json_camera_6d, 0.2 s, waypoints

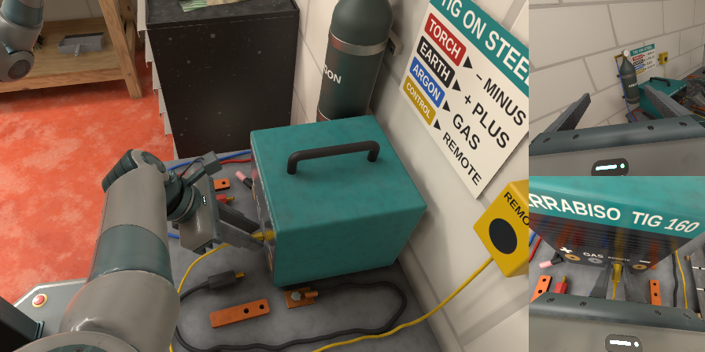R -21 112 695, 60 41 69, 20 75 -62, 28. L -192 -429 697, 95 28 -9, -29 80 -53, 128. Camera 670, 1 -64 -77
{"right": {"position": [-0.021, 0.112, 0.695], "rotation": [0.771, -0.517, -0.371, 0.204, 0.754, -0.625], "gripper": 0.028}, "left": {"position": [-0.192, -0.429, 0.697], "rotation": [0.080, -0.530, -0.844, -0.287, 0.799, -0.529], "gripper": 0.128}}

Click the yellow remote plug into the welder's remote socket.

{"right": {"position": [-0.056, 0.121, 0.693], "rotation": [0.768, -0.521, -0.374, 0.206, 0.753, -0.625], "gripper": 0.028}, "left": {"position": [-0.194, -0.429, 0.696], "rotation": [0.078, -0.529, -0.845, -0.287, 0.800, -0.527], "gripper": 0.128}}
